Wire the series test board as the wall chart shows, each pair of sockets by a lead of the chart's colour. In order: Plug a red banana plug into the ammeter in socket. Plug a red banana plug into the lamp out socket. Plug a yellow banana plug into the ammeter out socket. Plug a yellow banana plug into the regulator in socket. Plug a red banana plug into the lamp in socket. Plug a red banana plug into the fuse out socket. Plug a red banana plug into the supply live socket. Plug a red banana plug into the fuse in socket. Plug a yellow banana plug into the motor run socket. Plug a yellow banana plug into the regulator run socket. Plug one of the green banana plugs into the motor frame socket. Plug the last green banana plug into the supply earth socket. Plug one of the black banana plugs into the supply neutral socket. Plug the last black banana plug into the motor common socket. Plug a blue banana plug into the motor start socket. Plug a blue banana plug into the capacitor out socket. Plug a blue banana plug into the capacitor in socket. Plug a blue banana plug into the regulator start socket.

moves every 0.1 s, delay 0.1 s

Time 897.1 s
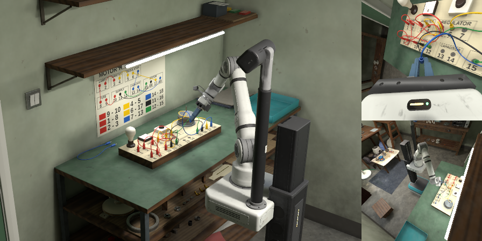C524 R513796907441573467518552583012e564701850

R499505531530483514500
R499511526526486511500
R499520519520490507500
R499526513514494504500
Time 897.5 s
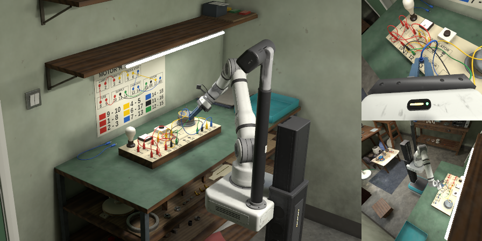C524 R512799921430570483486510598012e566705854

R499534507507497502500
R500537503
R500534500
R500527499501500500500
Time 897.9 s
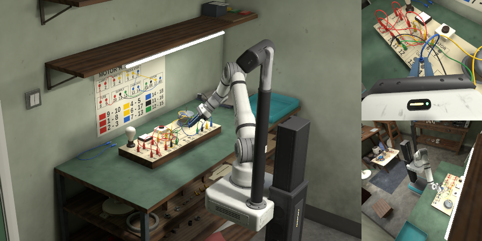C524 R512813923429569486482501598012e565711860

R500519499
R500512500
R501506500
hold
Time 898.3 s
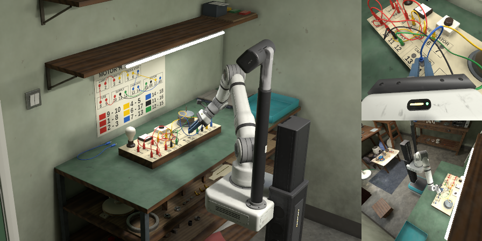C524 R512820923429569487482500598012e565716864

hold
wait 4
R500502500
R500504500
R500505500
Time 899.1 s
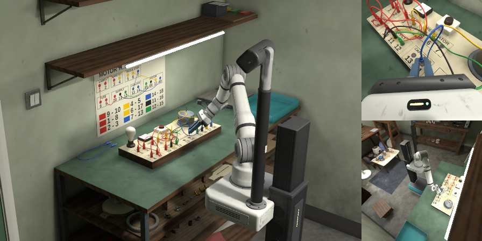C524 R512820923429569487482500598012e565716864

R500505500
R500506499
R500506499
R500506500
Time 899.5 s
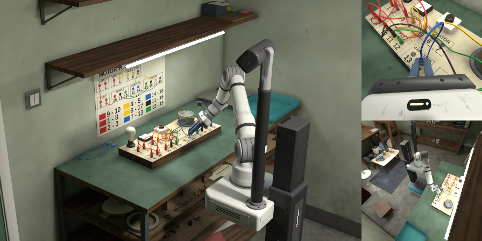C524 R512823923429569487482500598012e564717865

R500506500
hold
hold
R500502500
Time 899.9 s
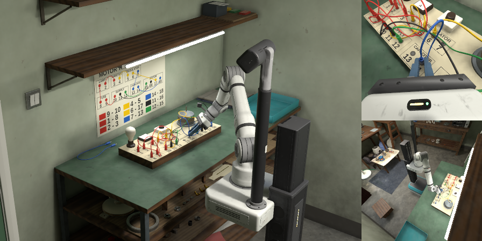C524 R512824923428569487482500598012e564718866

hold
R500502500
R500506500
R500510500
R500513500
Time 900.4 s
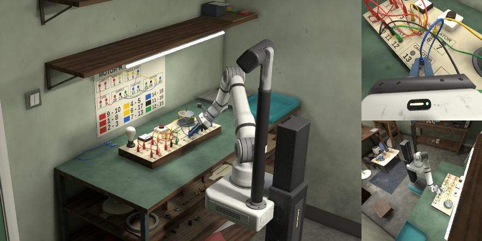C524 R512825923429569487482500598012e564719866

R500513500
R500510500
R500509500
R500506500
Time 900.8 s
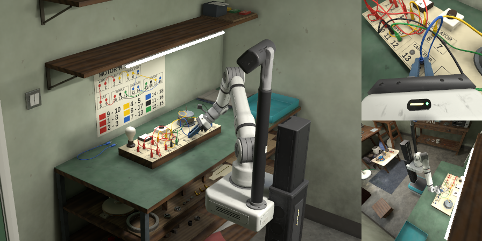C524 R512827923428568487482500598011e564720867

R500502500
R500500500
R500498500
hold
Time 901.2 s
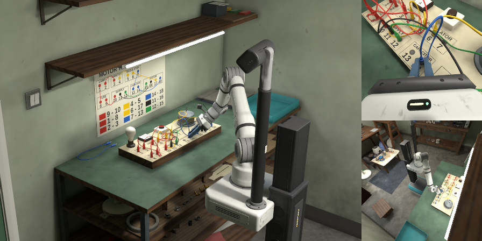C524 R512827923429569487482500598011e564720867

hold
hold
R501499500500500500512
R501500500
hold
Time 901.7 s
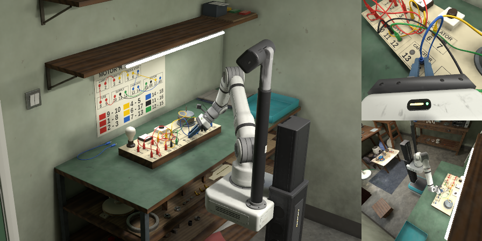C524 R512826923429569487482500598012e564719867

hold
hold
hold
R503496500
R507492501
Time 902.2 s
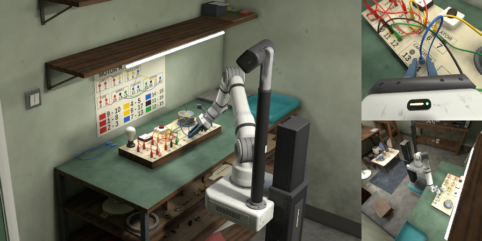C524 R512826923429569487482500598024e564719867

R515484502
R521477504500500500505
R527468505
R528463505
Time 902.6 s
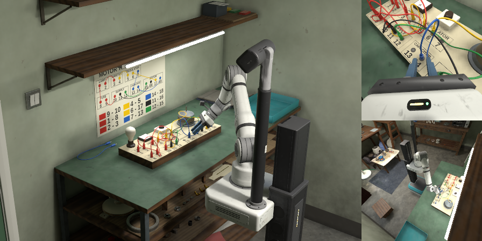C524 R516822924429569487482500598024e567716865

R522460503501498497500
R509462501503494492500
R490467499508490484500
R473475498512486477500
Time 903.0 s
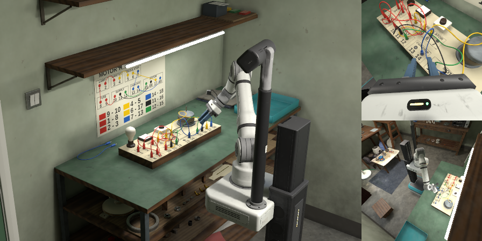C524 R526807926431571486480500598029e571709858

R457482496518482472500
R447489496523480470500
R441491497527479471500
R439492497529479475500
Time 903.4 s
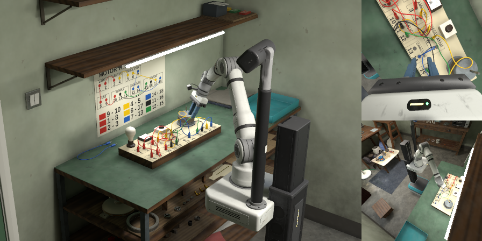C524 R511797924466594494454489588029e557701848

R438493495530478479500
R438496492529477483500
R437500489528475487500
R436504487526474490500
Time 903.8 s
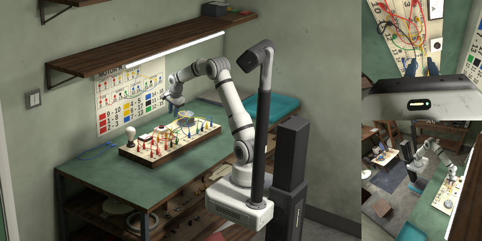C524 R486795922492595529424475561029e540699837

R435505484524472493500
R434505482522471496500
R433505482521471499500
R434505482519471501500
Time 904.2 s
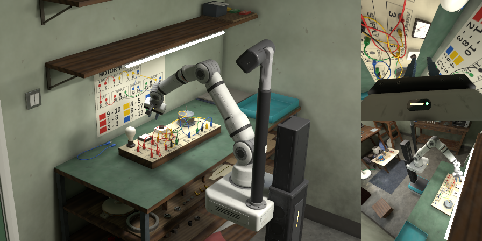C524 R459796915485581556406470517029e528701829

R441506482515473503500
R450505484511476503500
R454505485508478503500
R447506482506475501500
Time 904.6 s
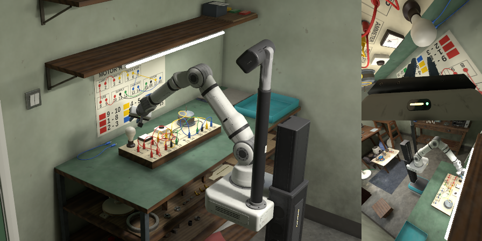C524 R437798908462568563408468479029e520705827

R440509479505472499500
R437511476505470498500
R437514475505469498500
R439517474506469498500
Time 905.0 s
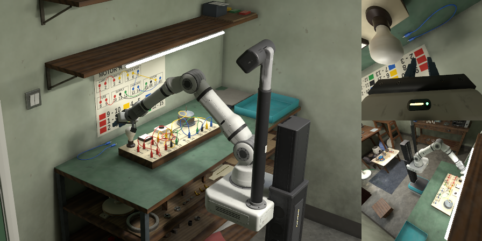C524 R411802898438563548425472440029e512713828

R441520473507470498500
R446522473507473496500
R452524475507476494500
R459528479508481492500
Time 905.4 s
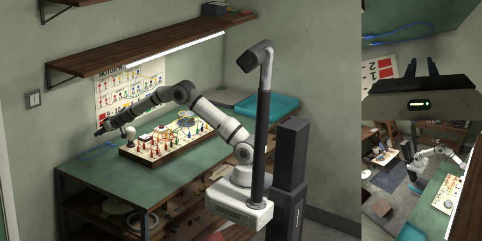C524 R387810885426563524455481413029e501728830

R464533483509485490500
R472534487509490492500
R482532492506494495500
R492525496503497498500
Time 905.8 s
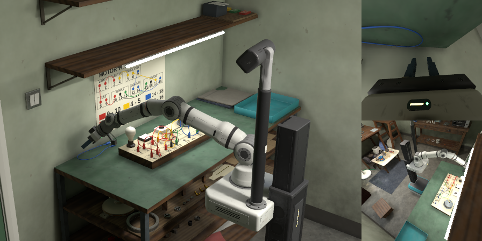C524 R372823877430570515475496403029e491748829

R498518500
R500510501501500500500
hold
hold
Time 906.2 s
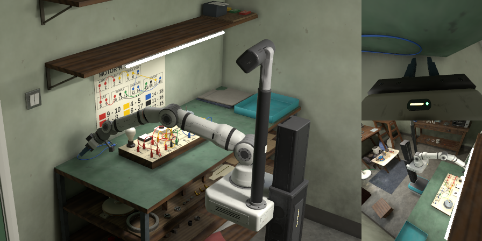C524 R370831876431571516478500403029e489756829

hold
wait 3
R500503500
R501506500
R501510500
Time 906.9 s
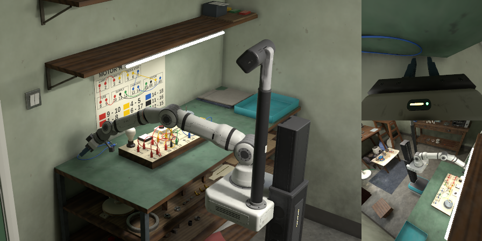C524 R370832876431571516478500403029e488756829

R501512501
R501514501
R500513500
R500509500
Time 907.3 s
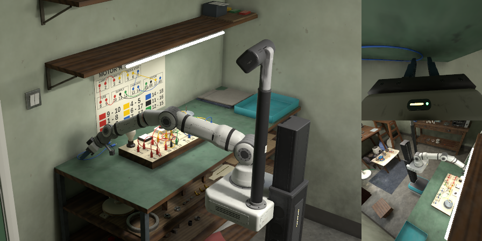C524 R370837876431571516478500403029e488759829

R500506499
hold
hold
R500501500500500500471
hold
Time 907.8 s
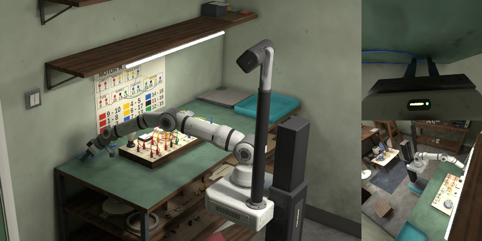C524 R370839876431571516477500403029e488761829

hold
hold
hold
hold
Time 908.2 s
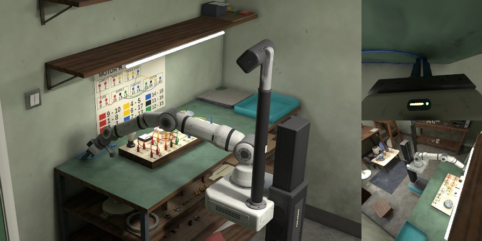C524 R370839876431570516477500403006e488761830

hold
hold
R501496498
R502491494499501500500
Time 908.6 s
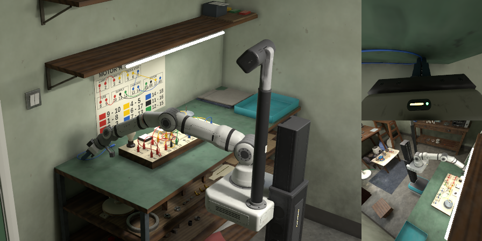C524 R370839876431571516477500403002e488761830

R506486485498502500500
R512486474496503499500
R519490459494505499500
R525495448494507498500
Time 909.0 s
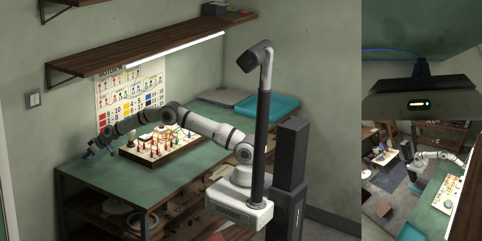C524 R374835869432572515474496403002e489751827

R531499442495509498500
R535501442495509498500
R542501446496510498500
R549499451498510498500
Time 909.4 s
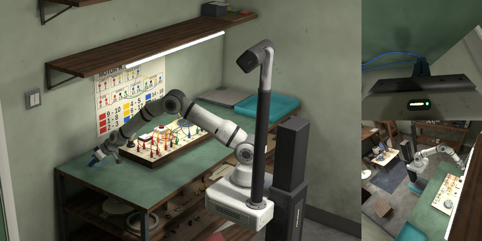C524 R385834848435574518464490407002e492732815

R555497455499511499500
R559496459499511500500
R560495461501510499500
R560494462503509499500
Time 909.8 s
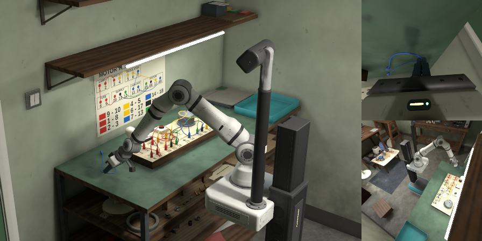C524 R410832828439575527449489415002e499716803

R560494462504508498500
R560494462505507499500
R555497465506506499500
R548501469506504499500
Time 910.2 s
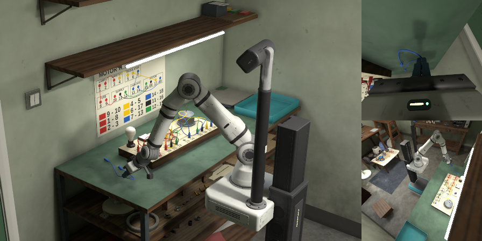C524 R435830813443573538440495420002e508704791

R536508476505502499500
R525514484504501500500
R513519491
R504520496
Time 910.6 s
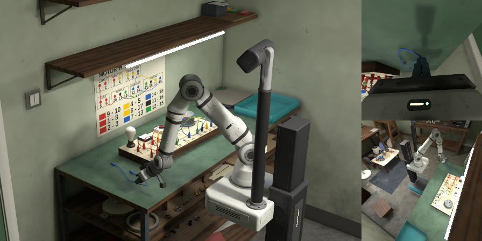C524 R448832805445571544438500422002e510702781

R500516499
R500510500
R500504500
hold
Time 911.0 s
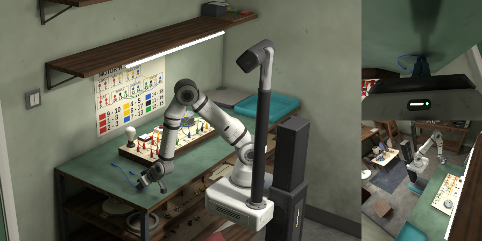C524 R449839804445571544438500422002e505707780

hold
R500500500500500500527
hold
hold
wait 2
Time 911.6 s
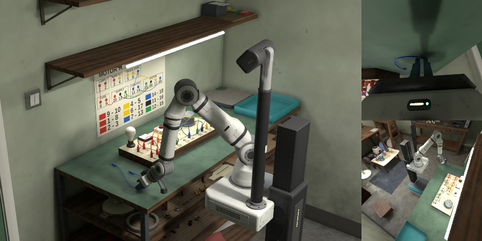C524 R449839804445571544438500422013e505707780

hold
hold
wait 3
R500494501
R499487502
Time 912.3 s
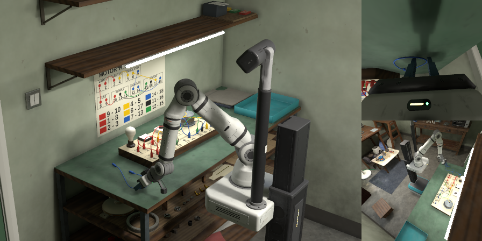C524 R449839804445571544438500422029e505707780

R498477506500501500500
R497469513
R494462525501502501500
R491458535501503502500
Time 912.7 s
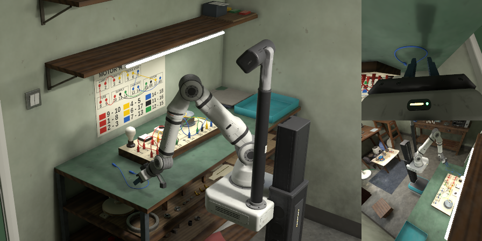C524 R448831806445571545437500422029e511701782

R487459546502504503500
R485463554502504503500
R486474554503503502500
R487484548503503502500
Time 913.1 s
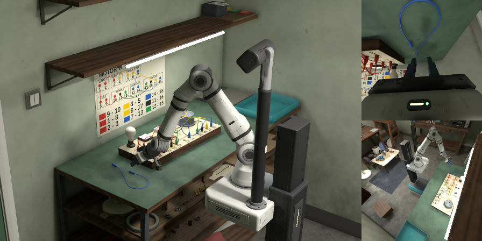C524 R443814824445568549434500425029e521694791

R490500536503502501500
R493513526503501501500
R496528514
R498537506
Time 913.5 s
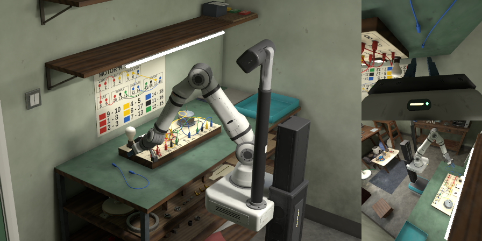C524 R438813840445565553432501427029e519696799

R500537501
R500531500499500501500
R500521499
R500513499
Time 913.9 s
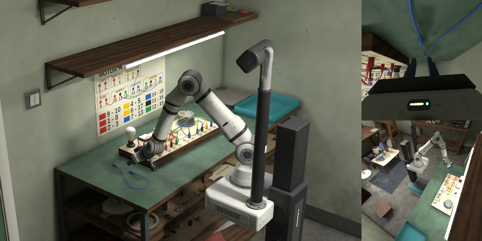C524 R438827842445565553432501427029e509705802

R500506499
hold
hold
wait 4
R500503500
